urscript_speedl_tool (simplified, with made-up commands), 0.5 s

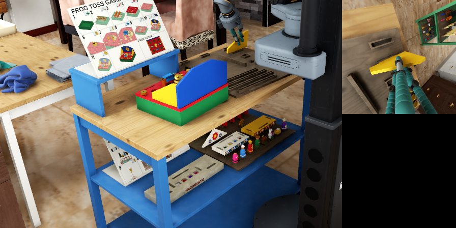R 310 741 2211, 32 87 38, 34 -48 81, 17. Base. Camera 816, -4 46 89, 100 8 0

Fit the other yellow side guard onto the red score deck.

speedl(in_tool([-0.012, 0.016, -0.061, 0.05, -0.02, 0.07]), a=5)
rq_move(255)
set_base([0.000, 0.000, 0.000])
